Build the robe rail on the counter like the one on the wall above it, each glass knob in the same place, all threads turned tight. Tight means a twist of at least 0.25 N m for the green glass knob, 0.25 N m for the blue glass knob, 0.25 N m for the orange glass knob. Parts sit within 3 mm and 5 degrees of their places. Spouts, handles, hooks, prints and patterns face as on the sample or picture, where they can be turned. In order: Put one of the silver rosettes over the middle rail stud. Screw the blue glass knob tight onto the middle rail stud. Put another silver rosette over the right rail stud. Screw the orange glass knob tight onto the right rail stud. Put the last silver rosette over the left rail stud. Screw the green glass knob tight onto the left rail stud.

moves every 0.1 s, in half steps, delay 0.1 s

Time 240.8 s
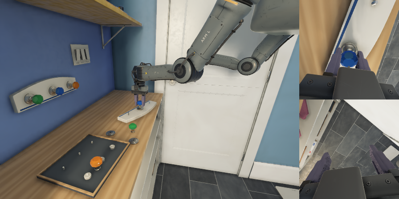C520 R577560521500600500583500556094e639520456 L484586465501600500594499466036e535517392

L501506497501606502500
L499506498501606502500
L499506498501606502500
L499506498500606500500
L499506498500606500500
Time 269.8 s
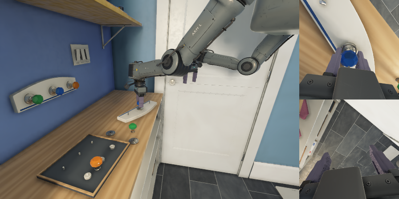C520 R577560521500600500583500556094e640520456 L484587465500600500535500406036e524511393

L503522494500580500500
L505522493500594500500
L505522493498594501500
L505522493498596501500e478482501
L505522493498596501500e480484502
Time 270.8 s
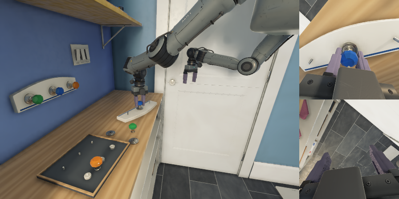C520 R577560521500600500583500556094e640520456 L484587465500600501408500462036e511500396

L508522491498584501500e491490505
L508522491498568501500e495496503
L508522491498552501500e498498504
L508522491498532501500e500500504
Le504504502
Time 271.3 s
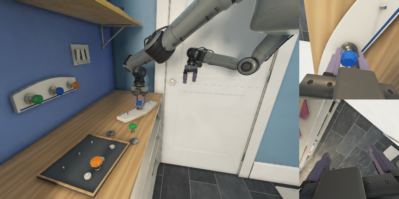C520 R577560521500600500583500556094e640520456 L484587465500600501403500525036e508497397

hold
L508522491497508499500
hold
hold
L506510494497508499516
L505500497
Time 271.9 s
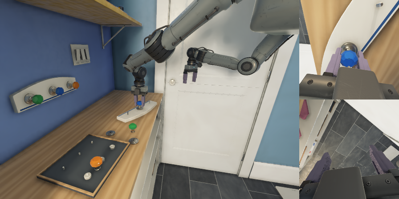C520 R577560521500600500583500556094e639520456 L484587465500600501404500529036e508496397

L503498498498506501500
hold
hold
hold
hold
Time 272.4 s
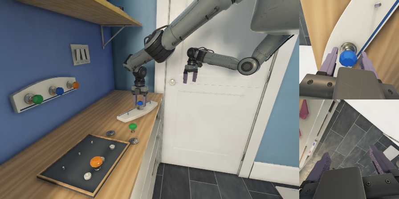C520 R577560521500600500583500556094e639520456 L484587465500600500405500532052e508496397

hold
hold
L500500500500454500507
L500500500500408500500
L500502500500392500500
L500502500500392500500e521524493
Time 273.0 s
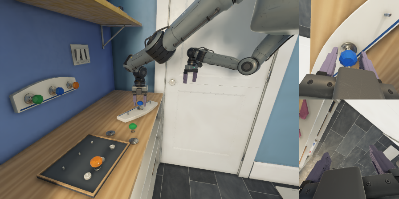C520 R577560521500600500583500556094e639520456 L484587465500600500400500498052e509497397

L500502500500392500500
L502502499500392500500
L500500500501392502500
L500496500500398500500
L500478500500430500500e521520497
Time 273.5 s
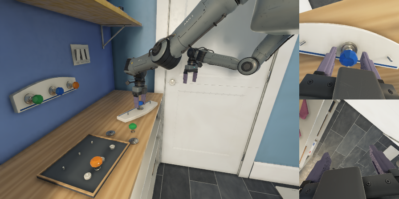C520 R577560521500600500583500556094e639520456 L484587465500600500451500413059e514504395

L499458498500462500500
L492456486500476500500
L483462470500478500500e516514491
L472480447500474500500e529528479
L465496426500468500500e539538471
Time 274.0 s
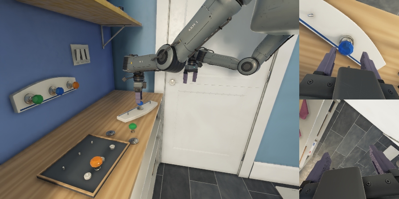C520 R577560521500600500583500556094e639520456 L482577462500600500492500400059e519508394

L461510414498466501500e538540462
L459518415498464501500e534536458
L457522416500464500500e523526455
L457524416500464500500e510518453
L457524416498464501500
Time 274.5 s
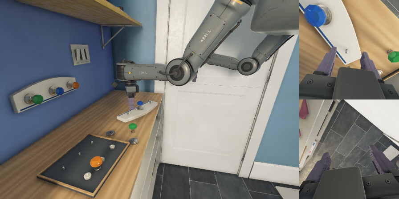C520 R577560521500600500583500556094e639520456 L471580440500600500525500403059e528518383

L457522416498464501500
L458522418500464500500
L458522418500464500500
L460522417500466500500
L460522421500466500500
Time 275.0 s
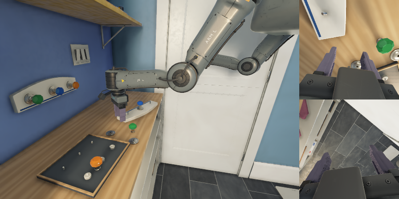C520 R577560521500600500583500556094e639520456 L460586417500600500557500418059e526519371

L468518435500472500500
L476512454499480503500
L486506476499488503500
L498502492500496500500
hold
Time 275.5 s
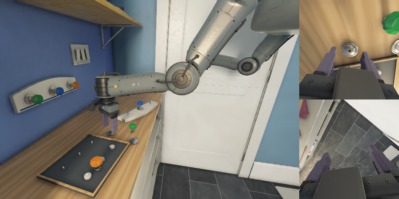C520 R577560521500600500583500556094e639520456 L452590401500600500574500433059e524519363

hold
L500516500
L501530497
L502530496
L502522499
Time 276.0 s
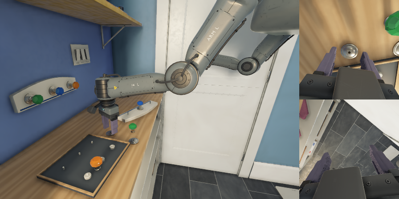C520 R577560521500600500583500556094e639520456 L452594401500600500574500433059e523519362

L499512503
L498504501
hold
hold
L500500500500500500474
hold
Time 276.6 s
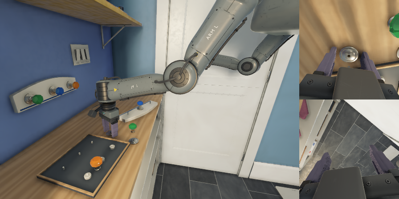C520 R577560521500600500583500556094e639520456 L452597401500600500574500433059e522518361

hold
hold
hold
hold
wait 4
L504480507500492500500
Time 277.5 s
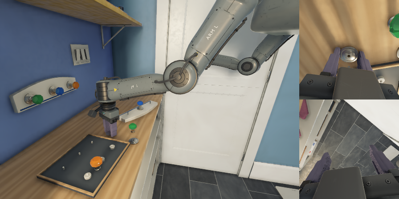C520 R577560521500600500583500556094e639520456 L452597401500600500574500433043e522518361

L507462517500482500500
L515464540500476500500
L523472561500472500500
L528478574500466500500
L530480582500464500500
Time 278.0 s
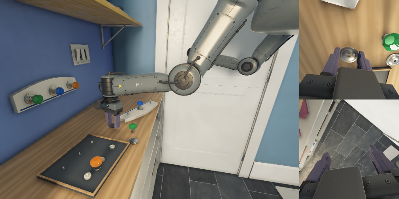C520 R577560521500600500583500556094e639520456 L455589409500600500585500447043e527520367

L531482583500464500500
L531484583500464500500
L531488583500466500500
L529492580500468500500
L526498566500472500500
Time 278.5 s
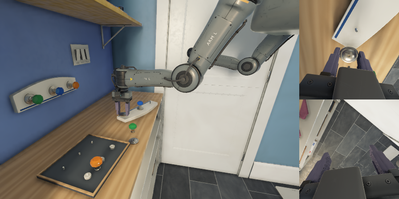C520 R577560521500600500583500556094e639520456 L464585432500600500598500479043e532521378

L518502547500478500500
L509502525
hold
L500500500502500499500
hold
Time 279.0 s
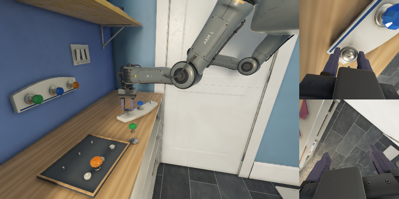C520 R577560521500600500583500556094e639520456 L468585443500600500600500495043e532519382

L500500500500500500500
hold
L500504500
L503508501
L503512501
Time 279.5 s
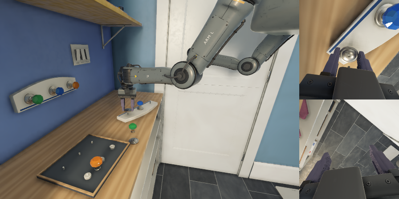C520 R577560521500600500583500556094e639520456 L468585443500600500600500495043e532519383

L500516500
L499518498
L499520498
L502522499
L500516500
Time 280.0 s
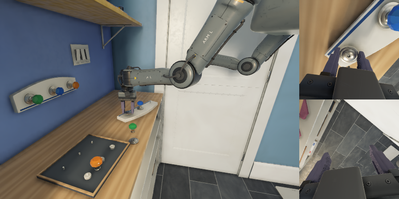C520 R577560521500600500583500556094e639520456 L468589443500600500600500495043e531519382

L500510500
hold
hold
L500500500500500500516
hold
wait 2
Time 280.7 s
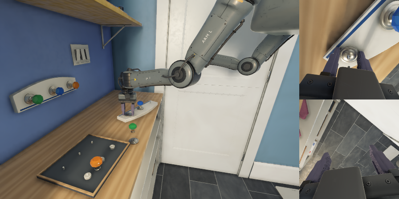C520 R577560521500600500583500556094e639520456 L468592443500600500600500495043e530519382

hold
hold
hold
hold
L501500502500454500494
L501500502500408500500
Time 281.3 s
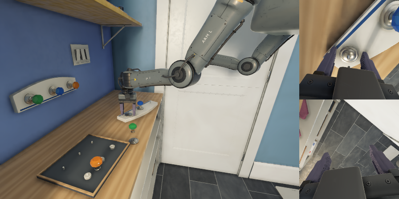C520 R577560521500600500583500556094e639520456 L468592443500600500600500500059e530519382

L501500502500392500500
L499496498500398500500
L499484498500430500500
L500472496498462501500
L497468483498476501500
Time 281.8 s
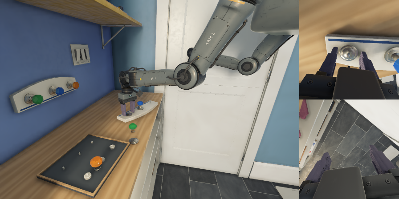C520 R577560521500600500583500556094e639520456 L468590443500600500567500574053e535520384

L497474470500478500500
L494484453500472500500
L492490440500466500500
L490496434500464500500
L490498434500464500500
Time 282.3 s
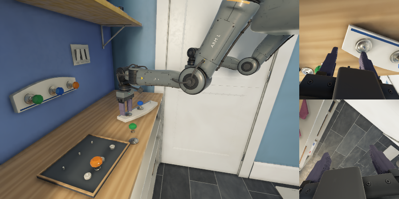C520 R577560521500600500583500556094e639520456 L466584431500600500544500590053e539523379

L490498434500464500500
L489498432500464500500
L491498431498464501500
L492498433498462501500
L490498434500462500500
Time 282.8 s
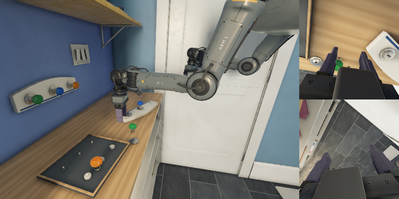C520 R577560521500600500583500556094e639520456 L464584412500600500510500599053e544526371

L490498434500464500500
L490496434499464498500
L489498432499464498500
L489498432500464500500
L492498433500462500500
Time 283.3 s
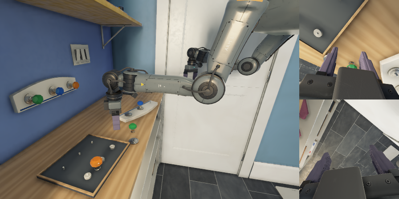C520 R577560521500600500583500556094e639520456 L461583394500600500475500597053e546527366

L492498433498462501500
L489496432498464501500
L489496432500464500500
L490498434500464500500
L490498434500464500500
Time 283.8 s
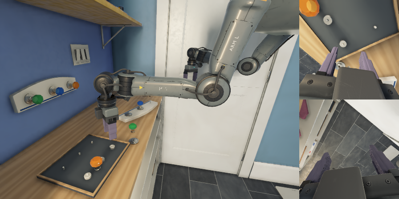C520 R577560521500600500583500556094e639520456 L458582375500600500443500582053e547527362

L492498433500462500500
L490498434500462500500
L490500434497464499500
L490500434498464501500
L491500436500466500500
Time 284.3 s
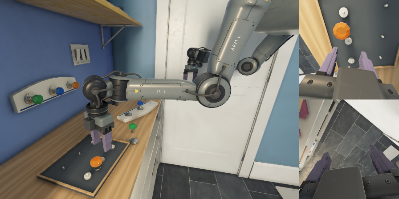C520 R577560521500600500583500556094e639520456 L456582357500600500417500556053e545527359

L494502448500472500500
L493502463500478500500
L498502480500488500500
hold
hold
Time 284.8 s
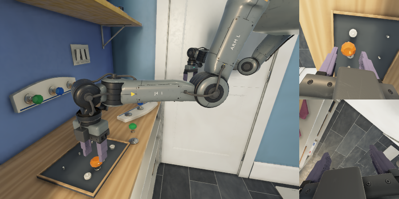C520 R577560521500600500583500556094e639520456 L454582346500600500408500538053e542526357

hold
L499524498500506500500
L498548497500510500500
L502550499
L500536500
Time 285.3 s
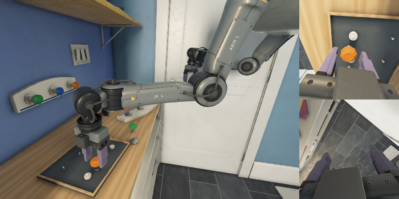C520 R577560521500600500583500556094e639520456 L454589346500600500409500542053e542526359

L500520500
hold
hold
hold
L500500500500502500474
hold
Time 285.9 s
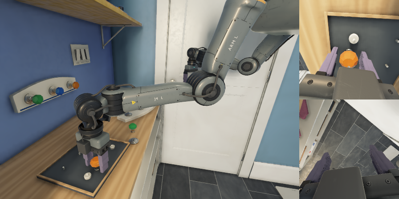C520 R577560521500600500583500556094e639520456 L455592346500600500410500543053e541526361

hold
hold
hold
hold
hold
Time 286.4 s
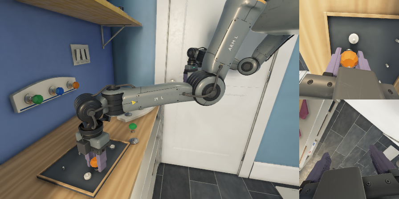C520 R577560521500600500583500556094e639520456 L455592346500600500410500543036e541526361

hold
L500478509500498500500
L502460524500494500500
L506466552499494498500
L510478579499494498500
L515486595500492500500
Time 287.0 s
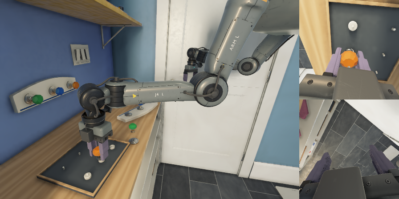C520 R577560520500600500583500556094e639520456 L456586354500600500408500540036e543526360

L515488600500492500500
L513490601500492500500
L512490602502492499500
L514490602502492499500
L514490602500492500500
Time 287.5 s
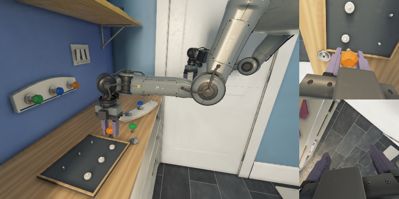C520 R577560521500600500583500556094e639520456 L460583382500600500405500533036e544526362

L514490602501492502500
L514492602503492501500
L514496602502492499500
L513498601500490500500
L513500601500492500500
